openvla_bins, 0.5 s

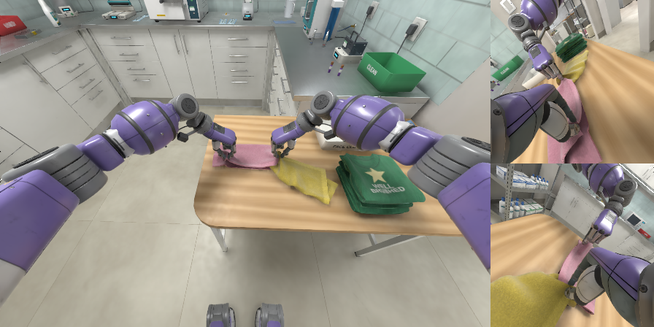R 127 -31 608, 0 62 78, -100 1 -1, 0, tips 15 37 123, 16 55 124, 7 45 63, -10 43 56. L -69 -28 608, 1 62 78, -100 5 -2, 0, tips 16 -38 123, 16 -56 123, 7 -45 63, -10 -43 56. Base. Head 0 52. Camera 1309, 0 -62 -78

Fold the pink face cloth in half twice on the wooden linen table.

128 126 127 128 128 128 0 128 128 128 128 128 128 128 128 128 128 128 128 130 109 125 134 124 126 1 128 128 128 128 128 128 128 128 128 128 128 128 128 128 128 128 128
